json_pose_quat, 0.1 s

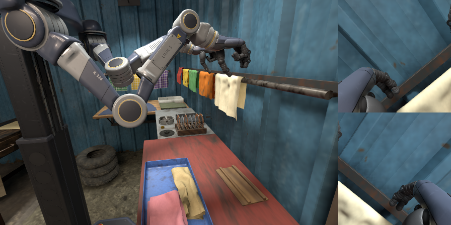R 658 -118 1261, 44 6 -90, 89 13 44, 46, tips 15 16 124, 24 77 125, 6 77 125, -10 41 66, -22 39 60. L 656 77 1261, 44 -6 -90, -89 12 -44, 45, tips 15 -17 124, 24 -77 125, 6 -77 125, -10 -40 66, -21 -39 60. Base. Camera 359 -689 1290, 8 95 -29, 99 -10 -5
{"right": {"position": [0.658, -0.118, 1.261], "rotation": [0.152, 0.639, 0.735, 0.170], "gripper": 0.046, "thumb": [0.015, 0.016, 0.124], "index": [0.024, 0.077, 0.125], "middle": [0.006, 0.077, 0.125], "ring": [-0.010, 0.041, 0.066], "little": [-0.022, 0.039, 0.060]}, "left": {"position": [0.656, 0.077, 1.261], "rotation": [0.149, -0.642, 0.732, -0.171], "gripper": 0.045, "thumb": [0.015, -0.017, 0.124], "index": [0.024, -0.077, 0.125], "middle": [0.006, -0.077, 0.125], "ring": [-0.010, -0.040, 0.066], "little": [-0.021, -0.039, 0.060]}, "base": [0.000, 0.000, 0.000]}

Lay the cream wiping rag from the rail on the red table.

{"right": {"position": [0.661, -0.118, 1.252], "rotation": [0.168, 0.635, 0.731, 0.187], "gripper": 0.044, "thumb": [0.015, 0.017, 0.124], "little": [-0.021, 0.039, 0.060]}, "left": {"position": [0.659, 0.078, 1.251], "rotation": [0.166, -0.638, 0.728, -0.188], "gripper": 0.044, "thumb": [0.015, -0.018, 0.124], "index": [0.023, -0.077, 0.125], "little": [-0.021, -0.039, 0.059]}}
